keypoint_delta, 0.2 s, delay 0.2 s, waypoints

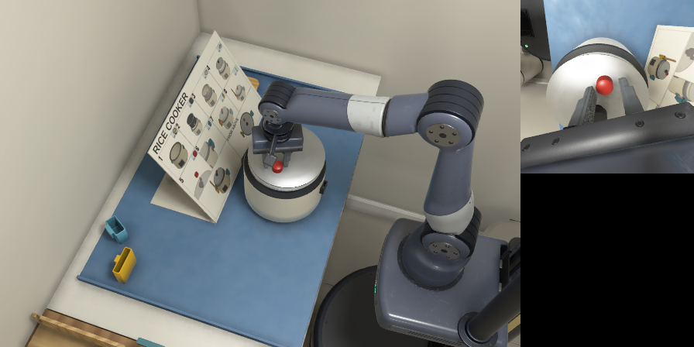R 39 1106 728, 0 100 2, -100 0 -8, 36. Base. Camera 2199, 0 85 53, 100 0 0

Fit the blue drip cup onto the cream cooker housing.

R466498474492499517502499513 B500500500
